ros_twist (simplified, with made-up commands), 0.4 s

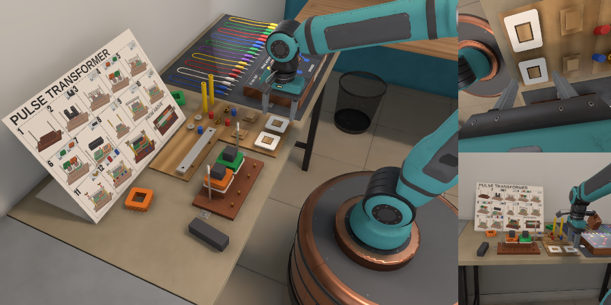R 372 -191 48, 0 0 -100, 88 -48 0, 69. Camera 575 638 726, -5 -71 -70, -100 8 0

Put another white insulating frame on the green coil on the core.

twist: {linear: {x: 0.001, y: 0.003, z: -0.010}, angular: {x: 0.00, y: 0.00, z: 0.00}}
gripper: {position: 0.069}
